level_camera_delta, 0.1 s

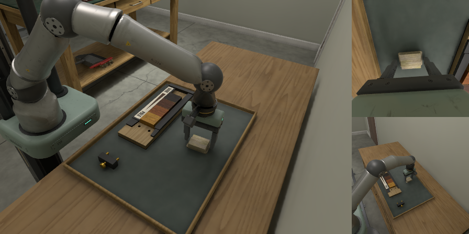R 88 544 524, 0 100 0, -90 0 43, 73. Camera 578, 2 65 76, 100 -3 0

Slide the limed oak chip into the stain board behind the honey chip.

R500503500500500500500
